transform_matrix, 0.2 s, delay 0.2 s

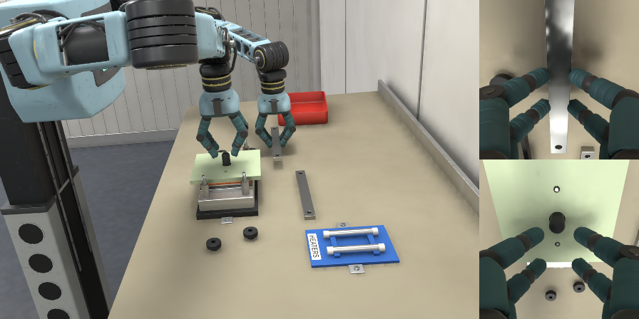R 354 -60 120, 1 0 -100, 100 1 1, 28, tips 18 -22 131, 19 22 131, -19 21 131, -19 -22 131. L 466 156 37, -1 0 -100, 100 1 -1, 16, tips 19 16 130, 19 -16 130, -19 -16 130, -19 16 130. Base. Camera 459 -1001 530, -7 90 -42, 99 4 -9
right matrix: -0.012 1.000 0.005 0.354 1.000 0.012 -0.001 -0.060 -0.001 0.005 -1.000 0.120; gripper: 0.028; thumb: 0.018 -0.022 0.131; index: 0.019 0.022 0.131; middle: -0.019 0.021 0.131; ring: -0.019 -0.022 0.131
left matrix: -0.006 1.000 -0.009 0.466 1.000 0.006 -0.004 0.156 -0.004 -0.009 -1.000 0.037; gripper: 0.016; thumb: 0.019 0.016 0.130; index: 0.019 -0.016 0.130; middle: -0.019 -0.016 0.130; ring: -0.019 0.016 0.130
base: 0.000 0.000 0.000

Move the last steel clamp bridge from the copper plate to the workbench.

right matrix: -0.013 1.000 -0.001 0.351 1.000 0.013 -0.001 -0.059 -0.001 -0.001 -1.000 0.118; middle: -0.019 0.022 0.131
left matrix: -0.006 1.000 -0.003 0.466 1.000 0.006 -0.001 0.156 -0.001 -0.003 -1.000 0.014; gripper: 0.001; thumb: 0.019 0.004 0.125; index: 0.019 0.004 0.121; middle: -0.019 0.005 0.120; ring: -0.019 -0.005 0.120
